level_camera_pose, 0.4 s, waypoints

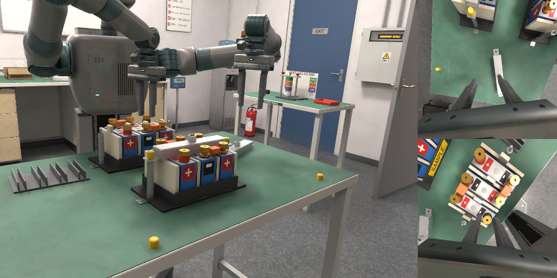R -212 231 1171, 0 100 0, -91 0 42, 35. L 154 175 1141, 0 100 0, -87 0 50, 60. Base. Camera 378, 1 26 97, 100 -5 0
R447558543500600500409500542035 L538544535500600500413500550060 B500500500

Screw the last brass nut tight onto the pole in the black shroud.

R447558543500600500422500437035
